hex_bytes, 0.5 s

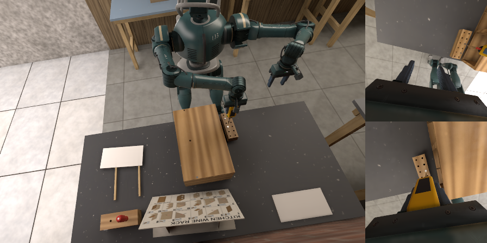R 193 876 536, 0 100 -1, -99 0 -12, 42. L 418 792 638, -2 100 -1, -99 -2 -14, 58. Base. Camera 1105, -7 87 48, 100 8 0

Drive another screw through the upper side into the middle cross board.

8187FC85D800800800B52800800800800800800789800800800
